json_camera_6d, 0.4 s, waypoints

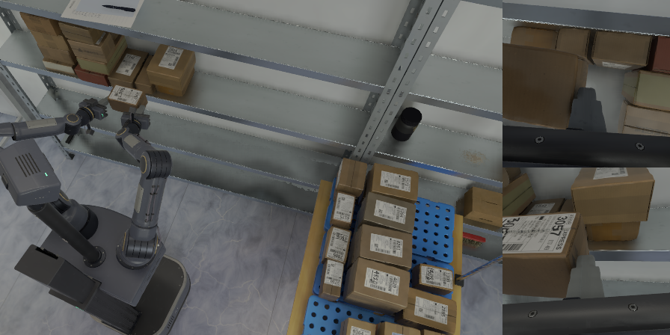R -480 -260 1763, 7 -65 75, 99 13 2, 0. L -636 -303 1782, 41 -57 71, -90 -35 25, 0. Base. Camera 2583, 2 -48 -87
{"right": {"position": [-0.480, -0.260, 1.763], "rotation": [0.111, -0.745, -0.658, 0.991, 0.130, 0.020], "gripper": 0.000}, "left": {"position": [-0.636, -0.303, 1.782], "rotation": [-0.107, 0.743, 0.661, -0.905, -0.348, 0.245], "gripper": 0.000}, "base": [0.000, 0.000, 0.000]}

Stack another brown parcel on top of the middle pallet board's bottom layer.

{"right": {"position": [-0.489, -0.261, 1.762], "rotation": [0.108, -0.744, -0.659, 0.993, 0.112, 0.036], "gripper": 0.000}, "left": {"position": [-0.628, -0.300, 1.779], "rotation": [-0.109, 0.740, 0.664, -0.894, -0.365, 0.260], "gripper": 0.000}, "base": [-0.007, -0.011, 0.001]}
